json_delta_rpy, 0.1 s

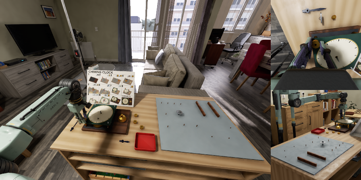R 722 240 97, 0 0 -100, 93 -38 0, 24. Base. Camera 243 -14 607, 82 -13 -56, -16 -99 0

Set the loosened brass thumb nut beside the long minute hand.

{"arm": {"rotation": {"roll": 0.3, "pitch": 0.0, "yaw": 11.5}, "grip": 0.12}}
